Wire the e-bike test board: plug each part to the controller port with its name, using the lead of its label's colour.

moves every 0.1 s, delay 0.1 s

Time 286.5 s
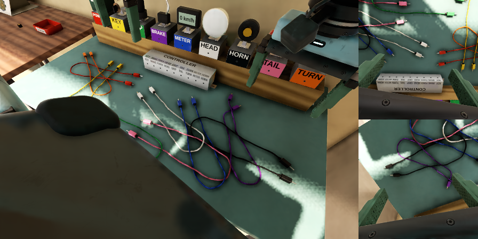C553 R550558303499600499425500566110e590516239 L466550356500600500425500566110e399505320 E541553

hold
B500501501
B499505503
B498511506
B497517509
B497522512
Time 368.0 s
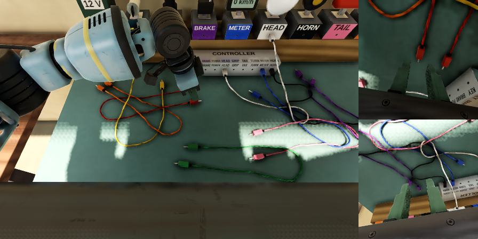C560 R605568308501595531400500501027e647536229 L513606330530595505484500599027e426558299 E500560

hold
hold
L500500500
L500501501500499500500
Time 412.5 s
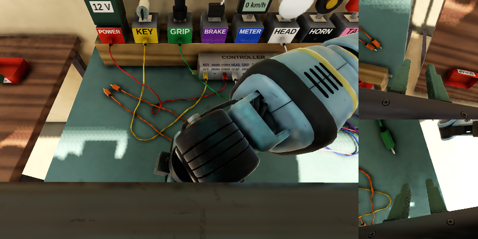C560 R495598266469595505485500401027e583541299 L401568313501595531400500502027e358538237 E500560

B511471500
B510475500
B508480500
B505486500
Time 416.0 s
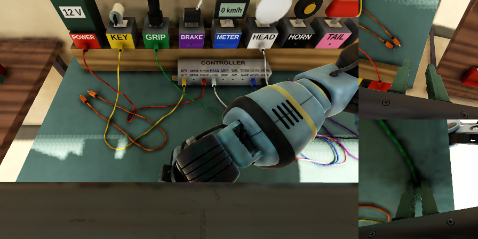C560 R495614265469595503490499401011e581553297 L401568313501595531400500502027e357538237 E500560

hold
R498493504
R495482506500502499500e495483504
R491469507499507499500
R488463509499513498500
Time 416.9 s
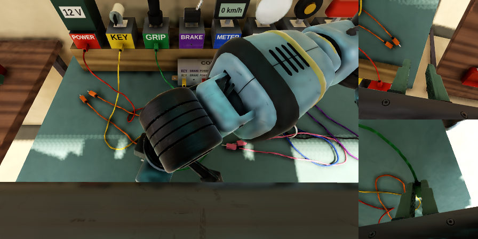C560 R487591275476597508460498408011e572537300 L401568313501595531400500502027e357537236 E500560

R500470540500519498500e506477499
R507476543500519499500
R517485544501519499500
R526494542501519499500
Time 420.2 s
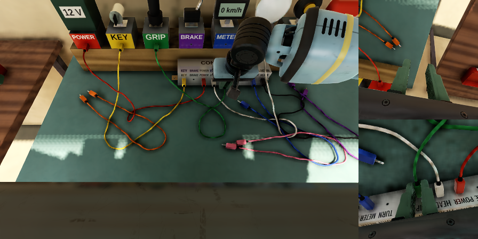C560 R540608341501596529400500501011e607545288 L401568313501595531400500502027e357538237 E500560

R500500512504500500500
R500501518505500500500
R500501521505500500500
R501501522505500501500
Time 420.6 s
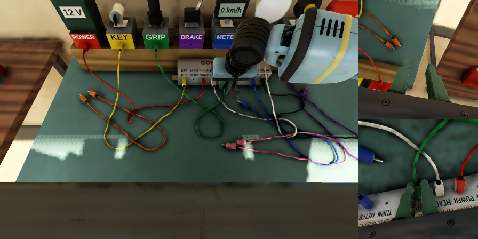C560 R540609343501595530400501501011e606546290 L401568313501595531400500502027e357538238 E500560

R501501522506500501500
R501501518505500501500
R500500508502500501500e501496500
R500500498500500500500
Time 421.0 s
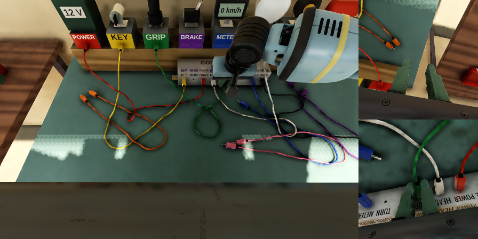C560 R540609344501595530400500501011e606545290 L401568313501595531400500502027e357538237 E500560

R500500496500500500500
hold
hold
R500500501
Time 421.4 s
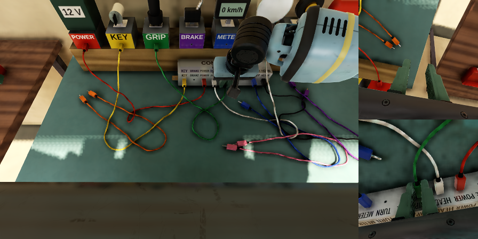C560 R540608342501595530400500501011e607545288 L401568313501595531400500502027e357537236 E500560

R500500504499500500510
R500500505499500500509
R500500504500500500500
hold
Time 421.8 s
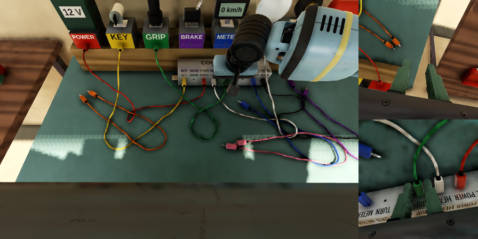C560 R540608344501596529400500501020e606545289 L401568313501595531400500502027e357537236 E500560

hold
hold
R500491496
R500481492
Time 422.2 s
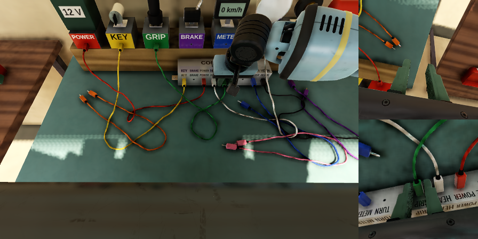C560 R540608344500595530400500501020e606545289 L401568313501595531400500502027e357537236 E500560

R500475487499497500500
R500476482499493499500
R500481479498488499500
R500489478497484499507e513491492
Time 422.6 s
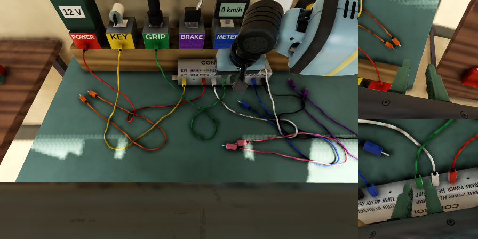C560 R540598337499596529400501494020e610540286 L401568313501595531400500502027e357537236 E500560

R501494478497482499500e512493492
R500497477497482499500
R500498476498481500500
R501500476498481500500
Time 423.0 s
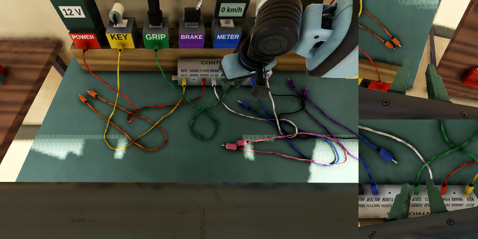C560 R540595327493597524405501468027e615538282 L401568313501595531400500502027e357537236 E500560

R501500475498482500500
R500500476498482500500
R500501476499482500500
R500501476499482500500
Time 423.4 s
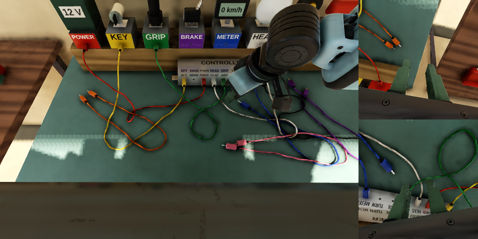C560 R540595317487597519418500443027e620539278 L401568313501595531400500502027e357537236 E500560

R501501476499482501500e511498490
R501502476499482501500
R500502476500482501500
R500503477500482501500
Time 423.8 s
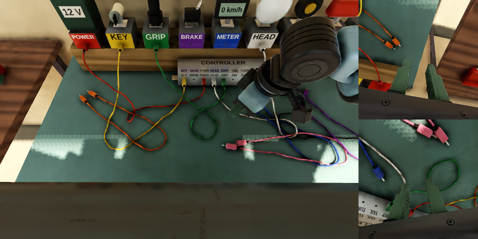C560 R540596306481597514436499423027e625539274 L401568313501595531400500502027e357537236 E500560

R500504477500482502500
R501505477500481502500
R501507478501481502500
R500509480501482502500
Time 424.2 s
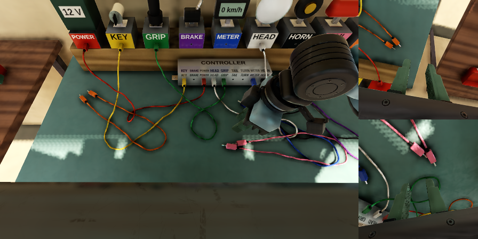C560 R541598296475597509460498408027e629541270 L401568313501595531400500502027e357537236 E500560

R500513484501484502500
R501516489501486502500
R501516493501490502500e503504495
R500515496501494501500
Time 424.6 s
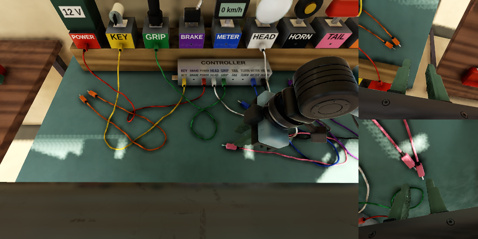C560 R541604290471596504482499402027e631544267 L401568313501595531400500502027e357537236 E500560

R500509498
R500504499
hold
hold
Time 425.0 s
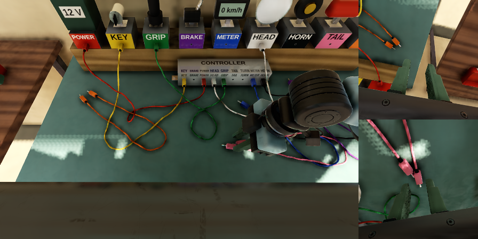C560 R541607289470595504486500401027e631545267 L401568313501595531400500502027e357537236 E500560

R504500502500496500491
R509500503500491500500
R512501505500488500500
R513502505500487500500
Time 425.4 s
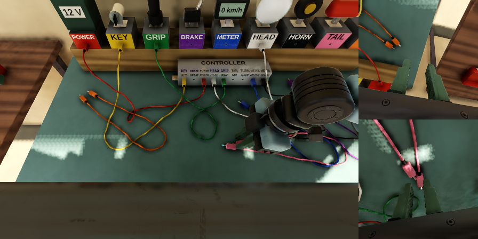C560 R544607291470595501497500400018e632544264 L401568313501595531400500502027e357537236 E500560

R513505505500486500500
R511508504500486500500
R507511502500491500500
R503512501
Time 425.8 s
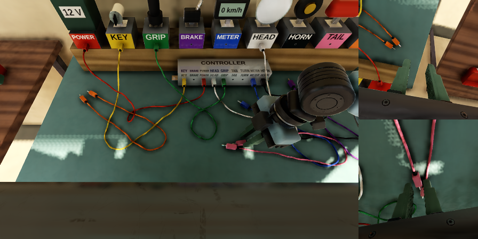C560 R548610292470595495515499401018e634545262 L401568313501595531400500502027e357537236 E500560

R501510501
R499506500
R499503500
hold
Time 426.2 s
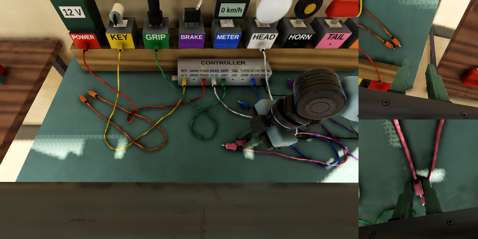C560 R548613292470595495515500401018e633547263 L401568313501595531400500502027e357537236 E500560

hold
R500500500500500500482
hold
hold
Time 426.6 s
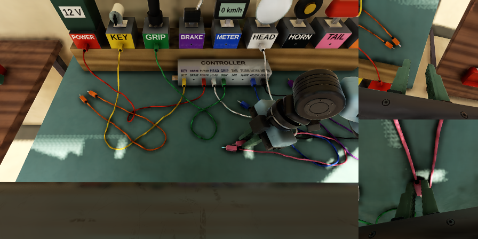C560 R548613292470595495515500401011e633547263 L401568313501595531400500502027e357537236 E500560

hold
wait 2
R499490500
R498481501500502500500
R496480503499507498500
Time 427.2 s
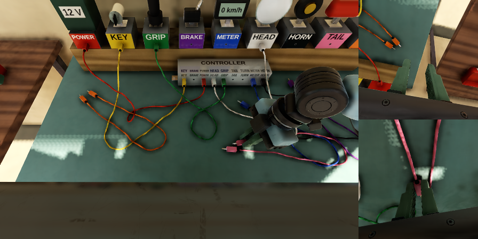C560 R548609292470595496514500401011e633545263 L401568313501595531400500502027e357537236 E500560

R493485505498513497500
R489488508499516497500e490492514
R487490509499518497500e488493516
R486491510499519497500e485493518
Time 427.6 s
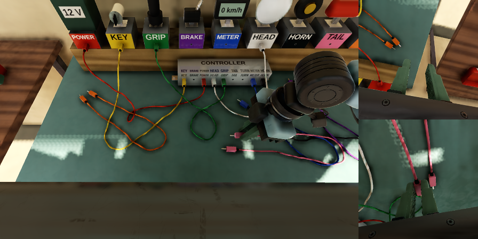C560 R544604295474596500491497400011e630542268 L401568313501595531400500502027e357537236 E500560

R486492510499518497500
R486493511499518498500
R487493513500519498500
R491492515500519498500
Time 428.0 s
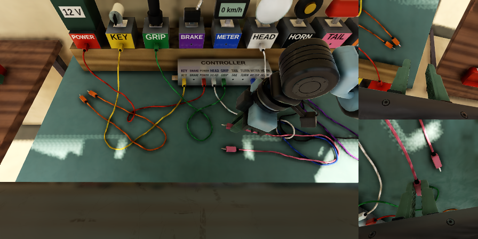C560 R538601300478597505464497407011e624540275 L401568313501595531400500502027e357537236 E500560

R494492516500519498500
R498493517501519498500
R502494517501519499500
R506495517501519499500
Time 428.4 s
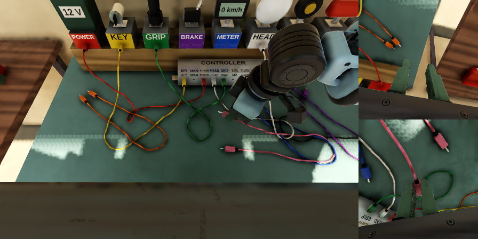C560 R537597307483598511439499420011e620539279 L401568313501595531400500502027e357537236 E500560

R509496517501519499500e501494500
R511497516501518499500
R512498515502518500500
R512499515502519500500
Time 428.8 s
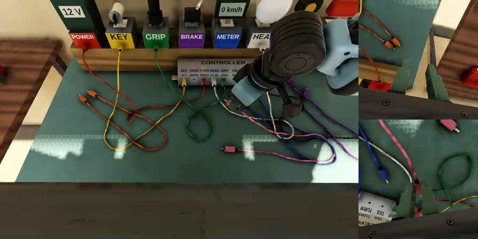C560 R541596314488598517420501440011e620537278 L401568313501595531400500502027e357537236 E500560

R512500515502519500500
R511501516502518500500
R510502516503519501500
R508505515503519501500
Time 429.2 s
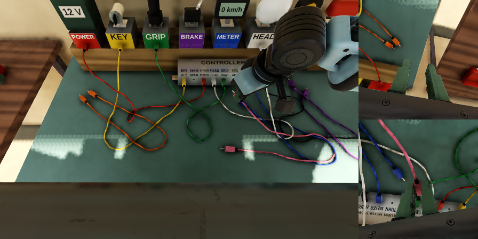C560 R546596321494597523406502465011e621538278 L401568313501595531400500502027e357537236 E500560

R507508515503518501500e496502503
R504511514503518501500e497503503
R502513513503517502500e495506504
R501517515503514502500e492509506
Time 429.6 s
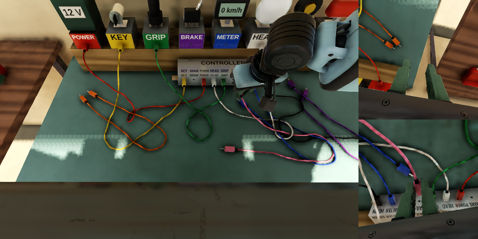C560 R548601327499596528400501491011e619540280 L401568313501595531400500502027e357538236 E500560

R500518518502510501500
R500513520
R500509519501501500500
R500504512
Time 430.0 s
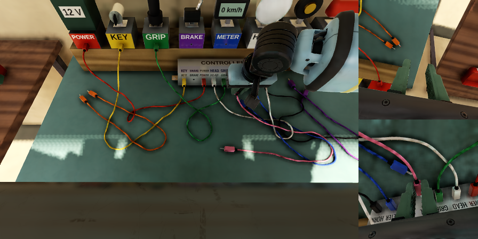C560 R548607335501595530400500501011e615543282 L401568313501595531400500502027e357537236 E500560

hold
hold
hold
R500500504
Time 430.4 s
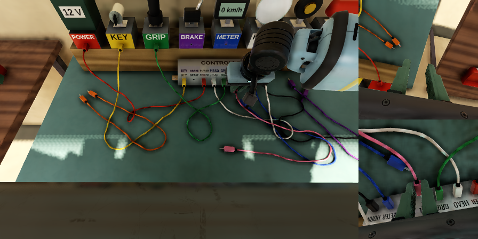C560 R548607336501595530400500500011e615544283 L401568313501595531400500502027e357537236 E500560

R500500507
R500500507
R500500507
R500500509
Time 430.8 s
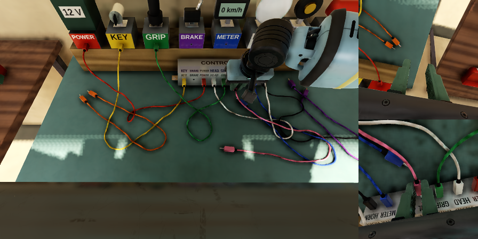C560 R549607339500595530400500500011e614544283 L401568313501595531400500502027e357537236 E500560

R500500510
R500500507500501500500
R500500506
hold
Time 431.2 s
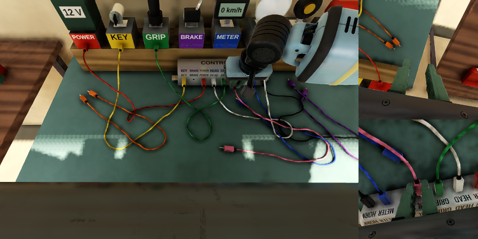C560 R548607341501596529400501501011e613544285 L401568313501595531400500502027e357538237 E500560

hold
R500500512503500500500
R500501518504500500500
R500501519505500501500
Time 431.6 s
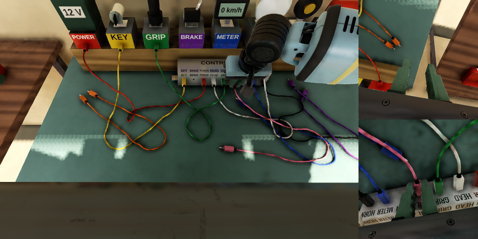C560 R548607342501596529400501501011e612544286 L401568313501595531400500502027e357538237 E500560

R501501521506500501500
R501501521
R501501517
R501500506502500500500e502495499
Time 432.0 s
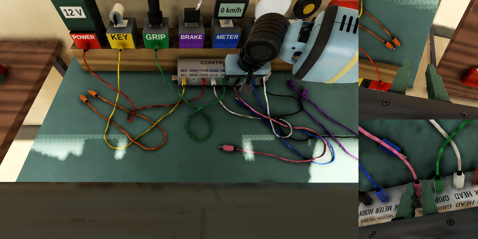C560 R548608344501595530400501501011e612545286 L401568313501595531400500502027e357538237 E500560

R500499497500500500500
R500499495
hold
hold
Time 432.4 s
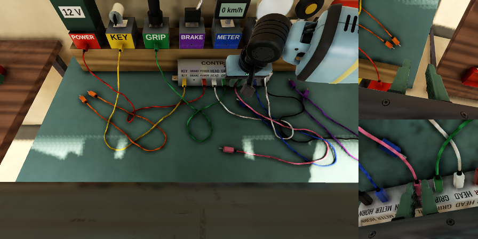C560 R549607342501595530400500501011e612543284 L401568313501595531400500502027e357537236 E500560

R500499496499500500500
hold
hold
R500499500
R500499503499500500510
